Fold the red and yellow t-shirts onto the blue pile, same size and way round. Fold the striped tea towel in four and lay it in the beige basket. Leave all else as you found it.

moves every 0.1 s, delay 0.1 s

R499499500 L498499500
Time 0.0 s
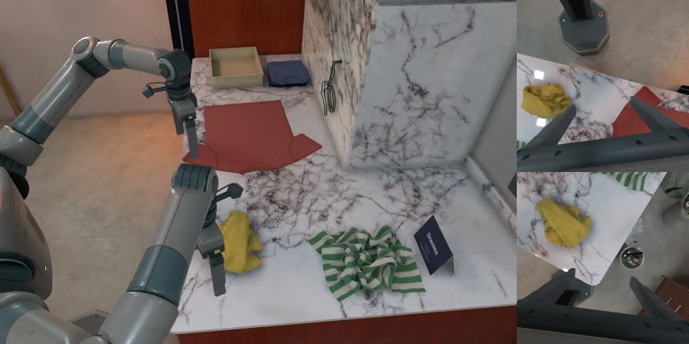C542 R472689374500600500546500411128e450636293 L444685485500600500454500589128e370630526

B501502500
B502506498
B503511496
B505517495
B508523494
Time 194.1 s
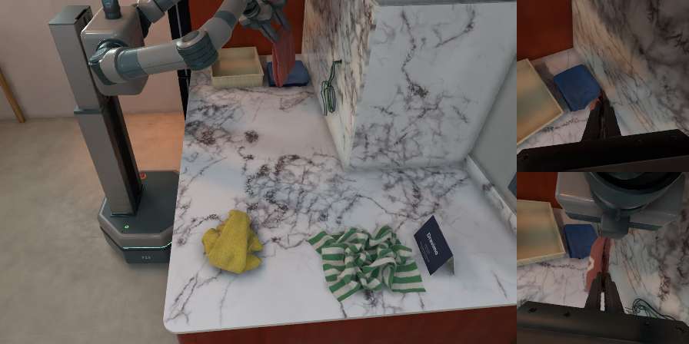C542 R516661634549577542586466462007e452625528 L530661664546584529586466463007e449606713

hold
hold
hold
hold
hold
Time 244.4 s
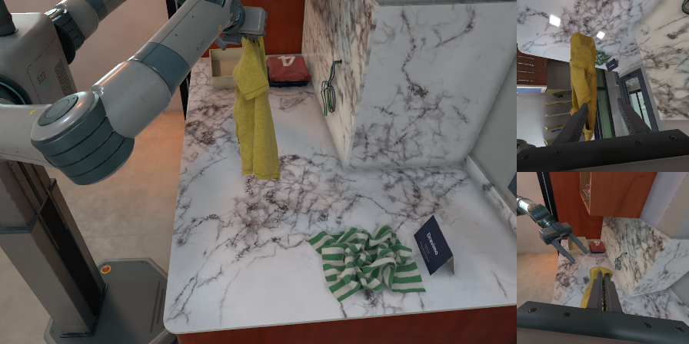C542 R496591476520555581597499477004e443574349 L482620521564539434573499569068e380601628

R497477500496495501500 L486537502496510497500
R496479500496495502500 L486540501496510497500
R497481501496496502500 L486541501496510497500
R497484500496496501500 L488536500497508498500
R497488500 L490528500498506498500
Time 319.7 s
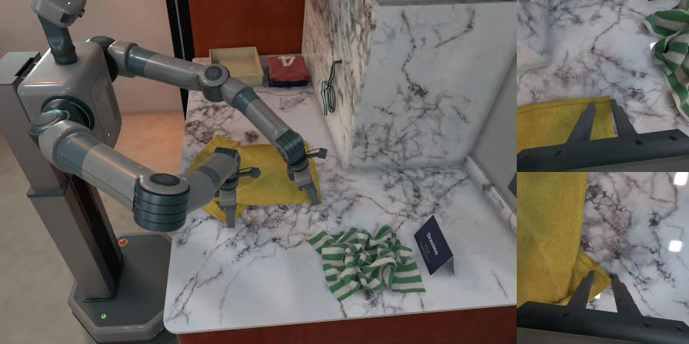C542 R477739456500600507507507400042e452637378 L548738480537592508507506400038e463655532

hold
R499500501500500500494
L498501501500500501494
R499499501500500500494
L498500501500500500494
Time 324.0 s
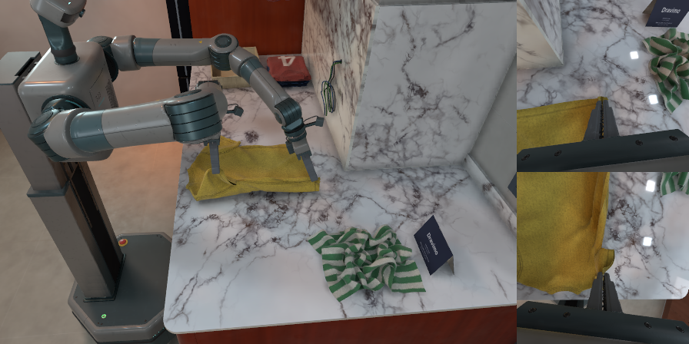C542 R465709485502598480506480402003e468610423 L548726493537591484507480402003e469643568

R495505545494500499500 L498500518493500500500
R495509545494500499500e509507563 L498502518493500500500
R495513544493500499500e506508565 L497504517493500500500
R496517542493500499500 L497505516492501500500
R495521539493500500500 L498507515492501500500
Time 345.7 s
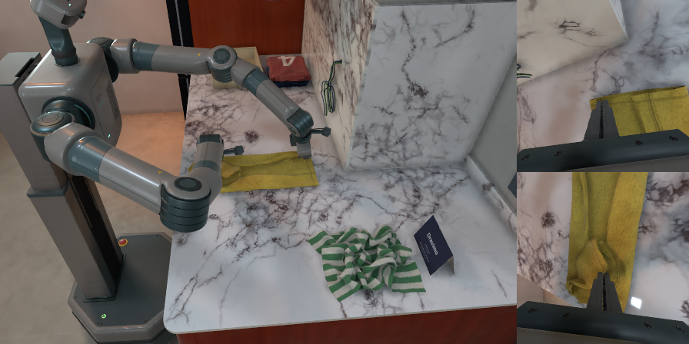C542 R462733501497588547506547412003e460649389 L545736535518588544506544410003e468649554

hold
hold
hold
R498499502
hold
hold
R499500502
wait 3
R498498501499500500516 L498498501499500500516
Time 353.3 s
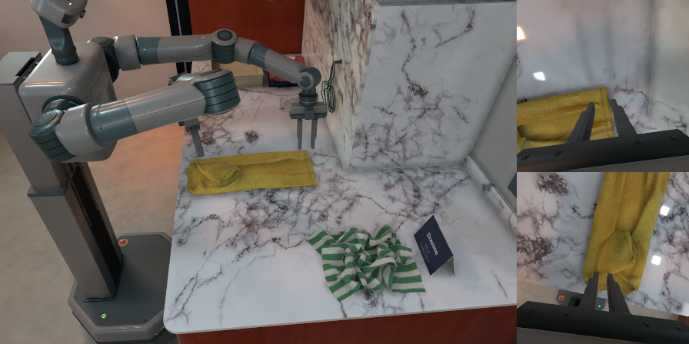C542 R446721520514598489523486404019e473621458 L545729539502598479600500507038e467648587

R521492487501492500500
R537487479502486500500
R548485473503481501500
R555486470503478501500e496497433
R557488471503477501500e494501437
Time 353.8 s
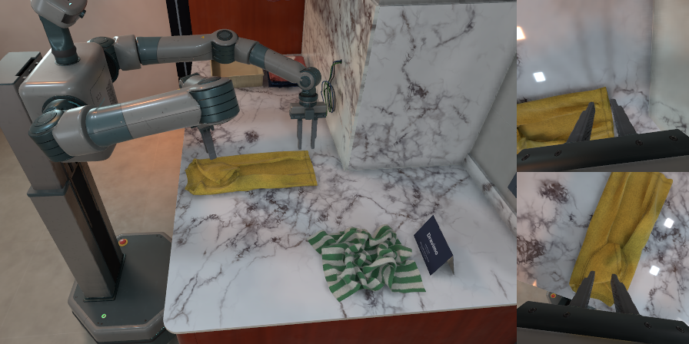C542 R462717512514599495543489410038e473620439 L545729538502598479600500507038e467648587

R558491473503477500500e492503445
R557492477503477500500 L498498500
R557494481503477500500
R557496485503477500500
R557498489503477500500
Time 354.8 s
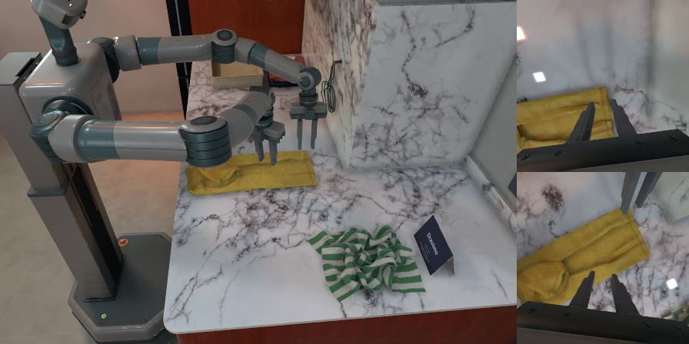C542 R512715501508599512591498458038e471630417 L545729538502598479600500507038e467648587

R556516504503476500500
R555520505503476500500
R554522505503477499500
R551524506503478499500
R544522506503481499500
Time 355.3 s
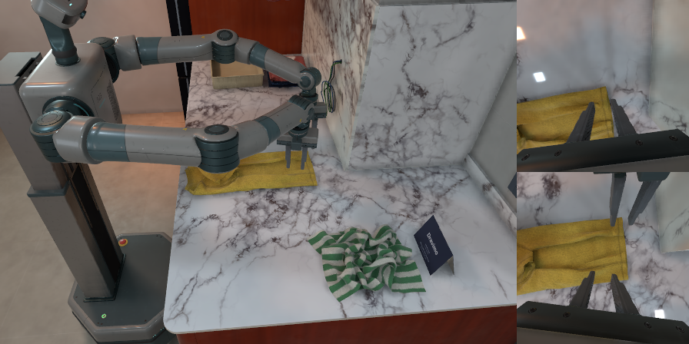C542 R537723503501598519600500492038e475644430 L545729538502598479600500507038e467648588

R535519506502485499500
R521512504501490499500
R509506502
hold
hold
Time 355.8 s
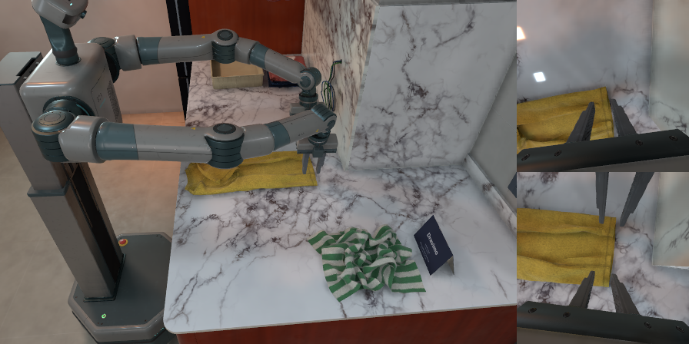C542 R546729504498598521600501506038e476652443 L545729538502598479600500507038e467648588

hold
hold
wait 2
R497498501
hold
hold
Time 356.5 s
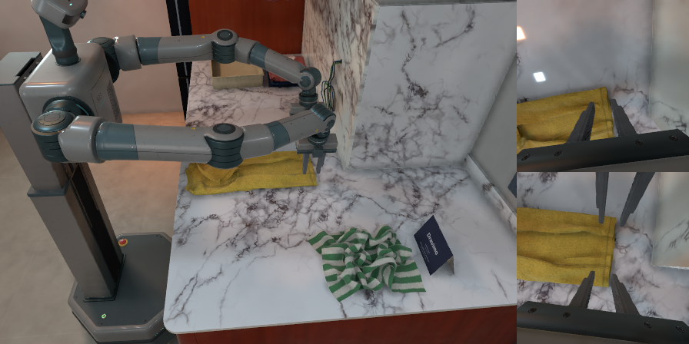C542 R546729505499598521600500506038e477651442 L545729538502598479600500507038e467648588

hold
R501506500499500502500 L498505501501500502500
R503512499498500504500 L497512501502500505500
R504518500497500506500 L497517500502500507500
R502519500497500506500 L498519500502500506500
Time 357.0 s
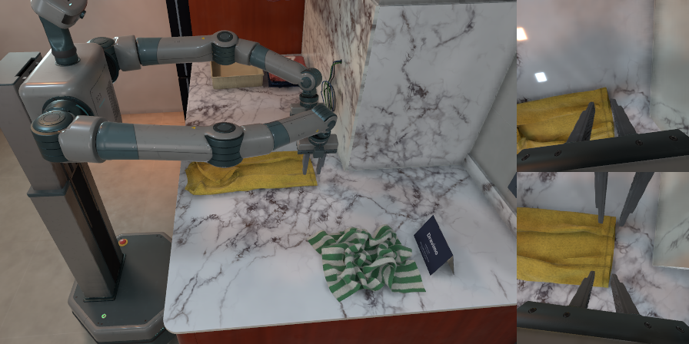C542 R547731505496598520600503506038e476655451 L545731539498598480600503507038e468651582

R499519500 L498519500502500504500
R496517499 L497518501
R496511498 L496512500
hold
hold
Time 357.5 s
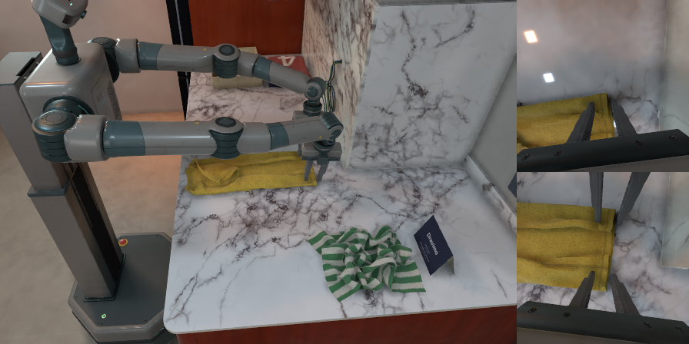C542 R548739505491598518600508506038e475660462 L545739539493598482599508507038e468657575

R496500499
hold
hold
R496500499500500500494 L497500500500500500494
hold
R496500499500500500494 L498500500500500499494
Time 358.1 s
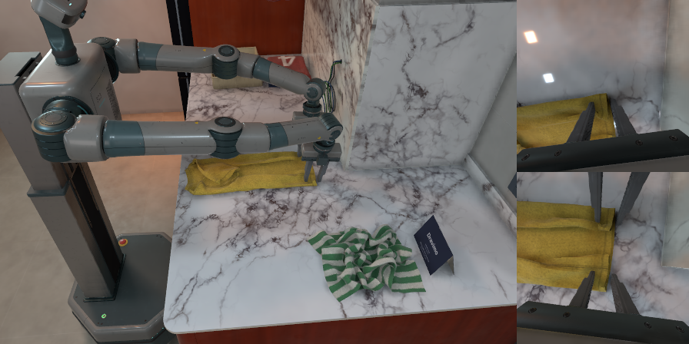C542 R548739505491598517600508506032e474660464 L545739539493598482599508507032e468657574

hold
R496500499500500499494 L498500500500500499494
L498500500500500500500
R497500499500500500494 L498501500500500500494
R497500499500500500500
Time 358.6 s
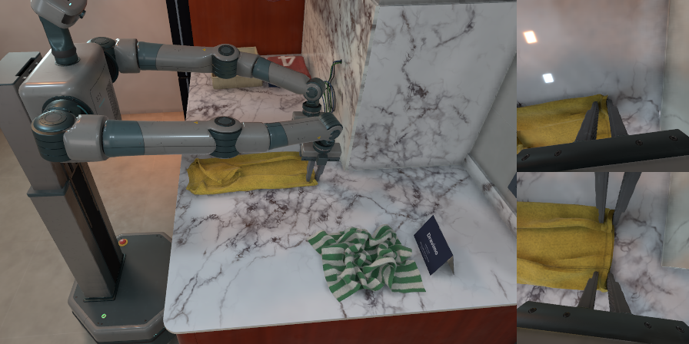C542 R548739505491598517600508506016e475660463 L545739539493598482599508507015e468657574

R496500500500500500494 L498501500500500500495
R496500499
R496501499500500500497 L498501500500500500497
hold
R496500499500500500497 L497501501500500499497
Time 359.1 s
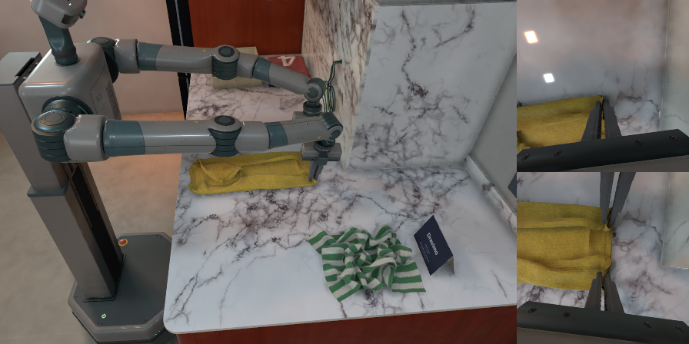C542 R548739505491598517599508506007e474660465 L545739538493598482599508507007e468657573

R496500499
hold
hold
L498501501500500500497
L498501501500500500504
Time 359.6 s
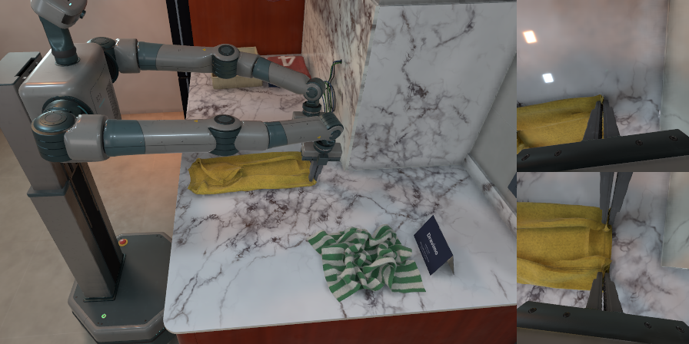C542 R548739505491598517599508506004e474660466 L545739538494598482599508507004e468657575

hold
hold
hold
hold
R496495499500500498500 L497495500501500499490
R494488499500500497500 L496488500501500498500
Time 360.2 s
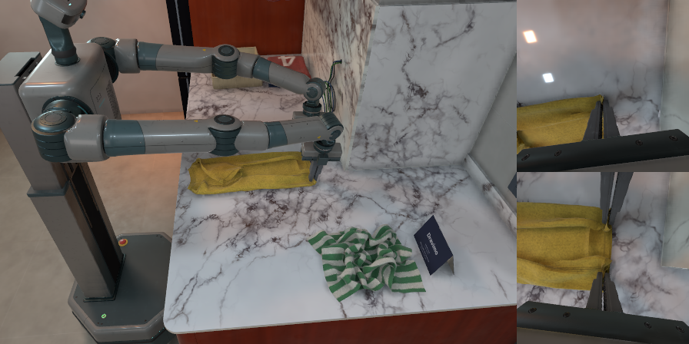C542 R548738505491598517600508506004e474660464 L545738538494598482599508507004e468656575

R491476498500500496500e506479452 L492477500500500496500e498478524
R486466498501500495500e505472451 L488467500500500495500
R479457497501500495500e502465449 L480456500500500494500
R471452497501500495500 L474452498500500494500
R465451496501500494500 L468451497500500494500
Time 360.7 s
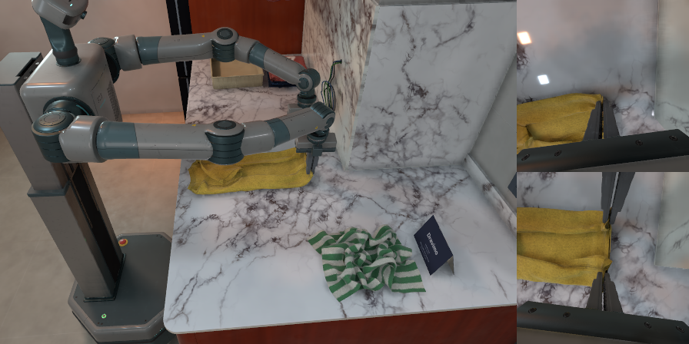C542 R543725504499599517600500506004e476647440 L540725538501599483600500507004e465642592

R460453496501500494500 L463454496500500494500
R454458495501500493500 L456459496500500493500e482462539
R450463494501499493500 L451464495500500493500e480464537
R451471494501499494500 L452471495500500493500e482470530
R457479495501500495500 L459479495500500495500e486479521
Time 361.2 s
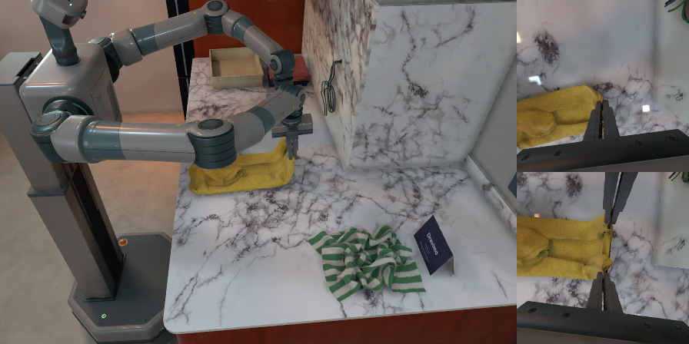C542 R524708502510598518599488506004e472632418 L522708536513598484599488507004e457625609

R472488497 L472488497
R486494498500500499500
hold
hold
hold
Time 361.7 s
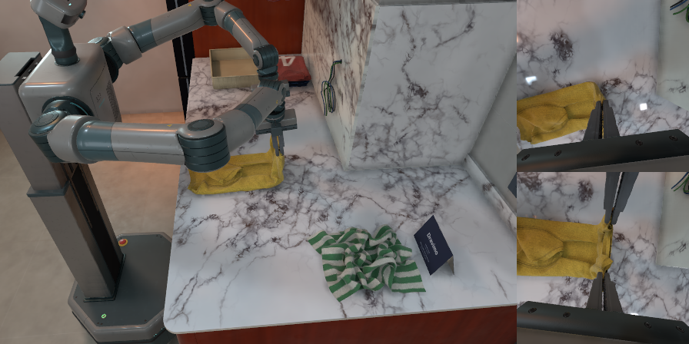C542 R518706501513597519599486506004e470629413 L515706535514598484599487507004e455622613

L498498500500500499500
hold
hold
hold
hold
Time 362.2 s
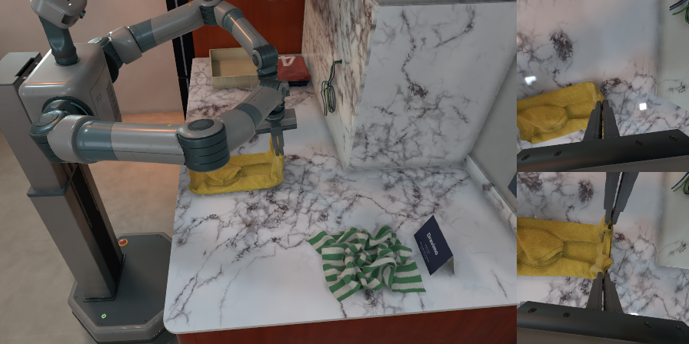C542 R518705501513597519599486506004e470629413 L515706535515598484599486507004e454622613

R500500500 L500500500
hold
hold
hold
hold
B493500500
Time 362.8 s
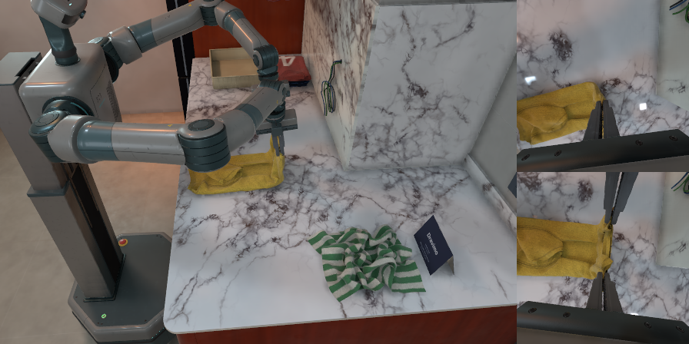C542 R518706501513597519599486506004e470629414 L516706535515598484599486507004e455622613

B480499500
B465499500
B453499500
L494495500 B445498499
B444498499
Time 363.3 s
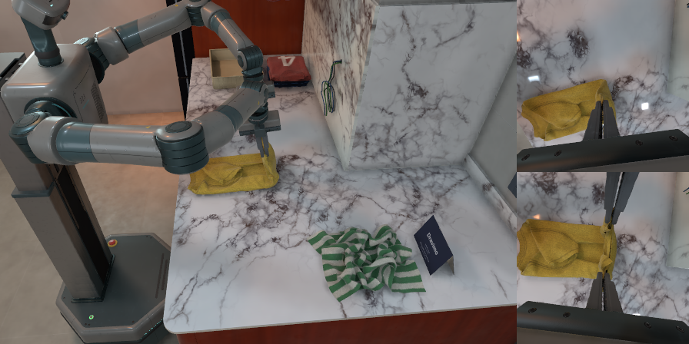C542 R498705499513597519599486506004e450629411 L495705533515597484599486507004e435621611

B449498500
B460499500
B474499500
B489500500
hold
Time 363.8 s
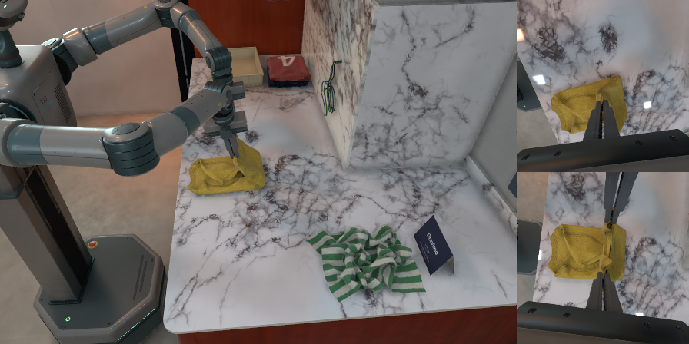C542 R479705497513597519599486506004e432629410 L477705531515597484599486507004e417622609

R501500500
hold
hold
hold
hold
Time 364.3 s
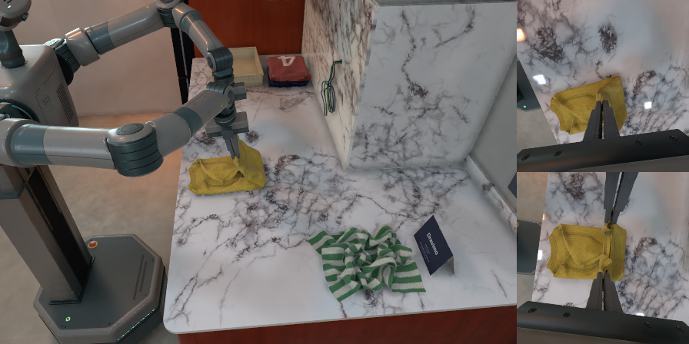C542 R480705497513597519599486506004e432629410 L477705532515598484599486507004e417622609

hold
hold
hold
hold
hold
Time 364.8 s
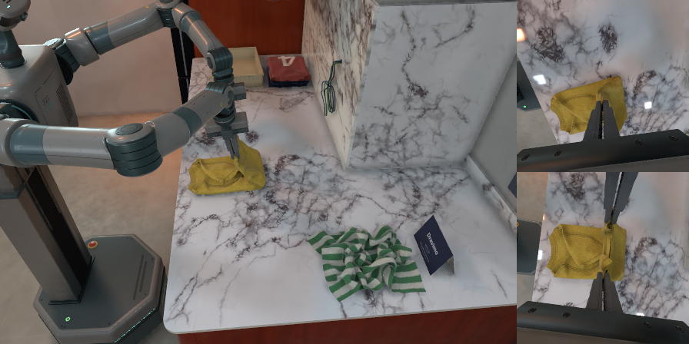C542 R480706497513597519599486506004e432629410 L478706532515598484599486507004e417622609

R490502499500500497500 L491502499500500497500
R482506497500500494500 L483506497500500494500
R471512495500500489500 L472512496501500489500
R463516494500500486500 L465515494501500486500
R458520494501499485500 L461519494501500485500
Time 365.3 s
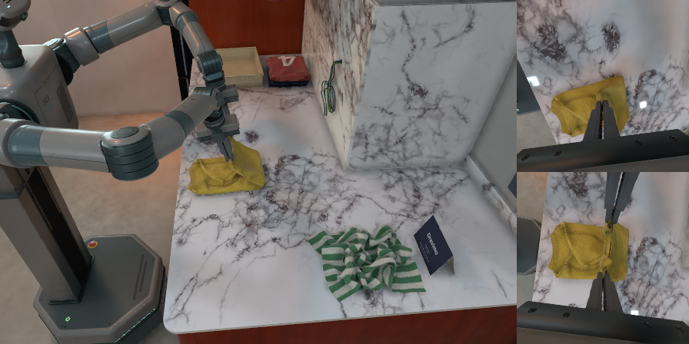C542 R472709496523595518597475506004e430629404 L470710531525596485597475507004e414621613

R459524495501499485500 L461523494501501485500
R461528495501499486500 L463528495501501486500
R464531496501500487500e501523495 L466531495501501486500
R468531497501500487500e503527499 L470531496500500487500e508529497
R472529497501500488500 L474529496500500488500
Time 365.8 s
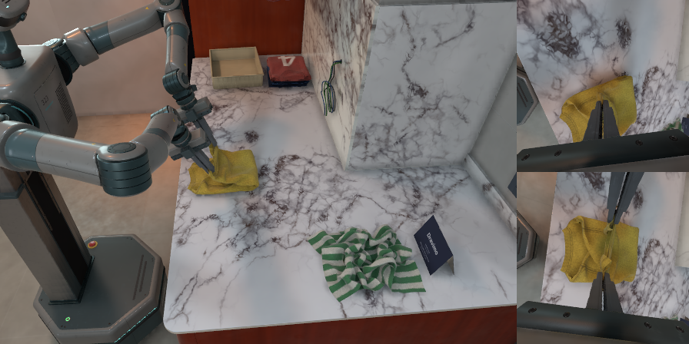C542 R456721494543588520589455506004e429636399 L455722528545588486589455505004e415627615

R476527498500500490500 L478527496500500490500
R481525498500500492500 L482525496500500492500
R486520498500500494500 L487520497500500494500
R491514499501500496500 L492514498500500495500
R495508499 L495507499
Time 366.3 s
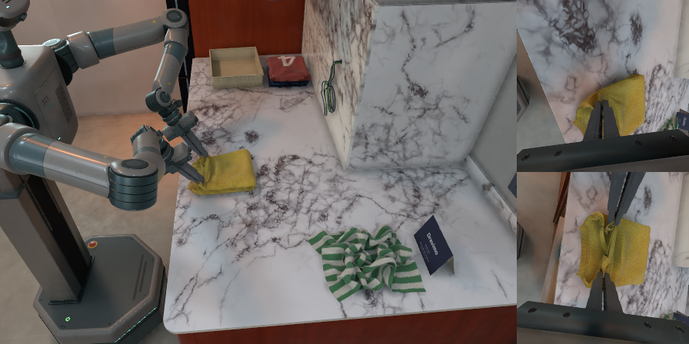C542 R449732493553582521583445505004e430648401 L449732527555582486583445506004e418640613

R496503500500500499500
R498500500500500499500
hold
hold
hold
R500499500500500502516 L500499500500500501516
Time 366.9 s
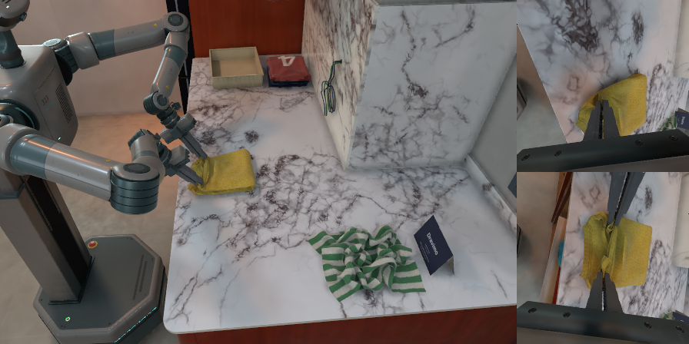C542 R448733493554582521583444505004e430650401 L448733527556582486583444505004e418641612

R499499500500500504500 L500499500500500504500
R496499499499500510500 L496500500500500510500
R490501499499500516500 L491501500499500516500e497480502
R484502499498500520500 L483502499499500520500
R477503499499500521500e499483499 L477503499499500522500
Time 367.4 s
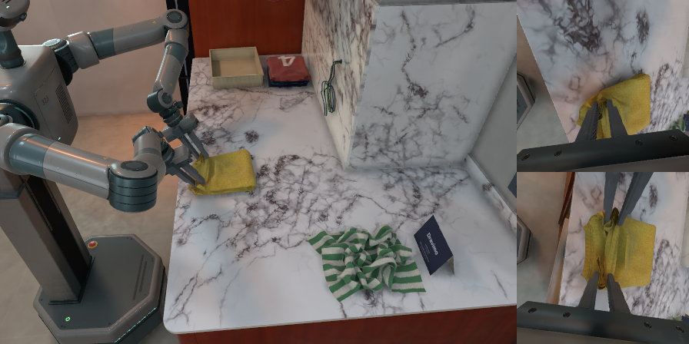C542 R447733492543588520589455506020e430645400 L447733527545588486589455506020e418636613

R474503499499500521500 L474503498499500522500
R474501499499500521500 L474500498498500521500
R479490499499500517500 L479490498498500516500
R484477500500500511500 L484478498499500511500
R491466500 L491466499
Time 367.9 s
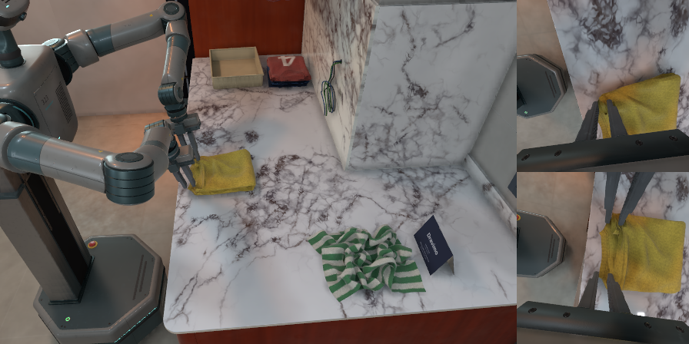C542 R437733492516597518598483506020e429639399 L437733526518597484598483506020e416629613

R497459500500500502500 L497459500e492471501
R502460500 L502460500e491472503
R504466500 L504466500e493478501
R504479500 L503479500e496488501
R502490500 L502489500
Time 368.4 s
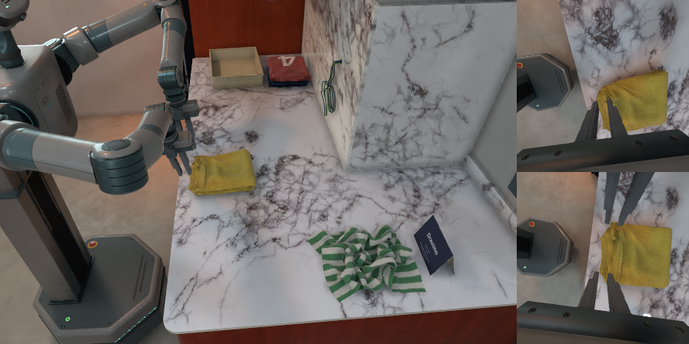C542 R437717492513597518599486506020e427629397 L437717526515598484599486506020e413619614

R500497500
hold
hold
hold
hold
R506499505499500500500 L506496507500502500540
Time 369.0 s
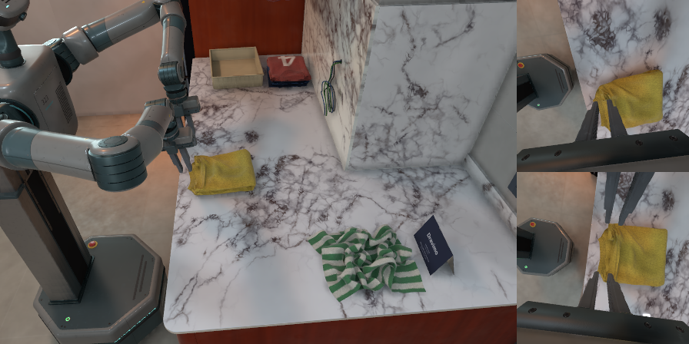C542 R438716492513597518599486506020e427629397 L437716526515598484599486506020e413618614

R514500511498500501500 L514493514501505500540
R524501518497500501500 L526488523502508499540
R530502523497500502500e513500532 L535486529502511499540
R532504524496501502500 L542486529503512499500
R531505522496501501500 L545488526503513499500
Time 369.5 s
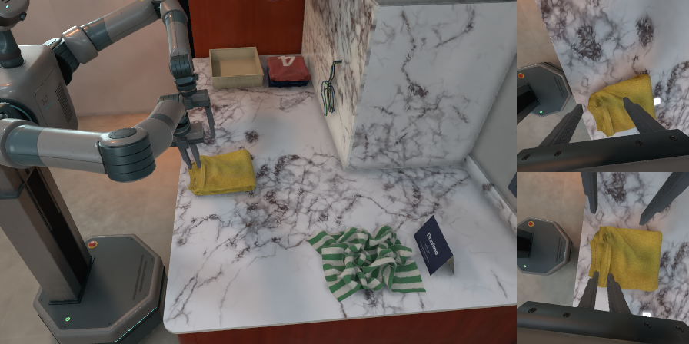C542 R448717499510598514599488507020e431628408 L449712535514598484599485494100e409618620

R528509520 L548492521503514499500e504507497
R527512517498500500500 L550495517504515499500e509509490
R524518515 L553497513504516498500e513510484
R521522513 L554498510504517498500e517514479
R514524510 L552500506504519498500e519513474
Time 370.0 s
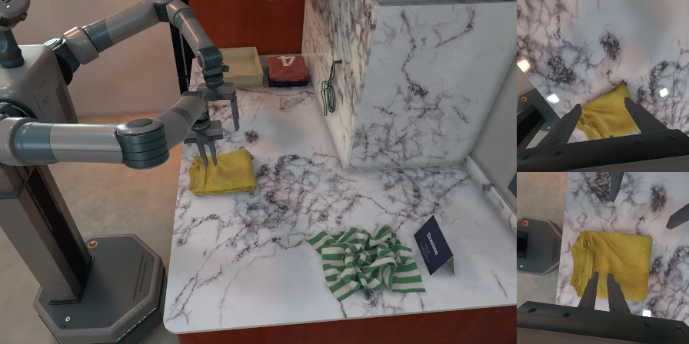C542 R459723507509599511599490507020e435633420 L471710543511598486595486471100e412622617

R507524506 L548501502505520498500e520516471
R501523502 L543503495505521498500e521516466
R498521500 L539504490505521497500e521516463
R496516499 L533506486505521498500
R494510500 L529507485505520497500
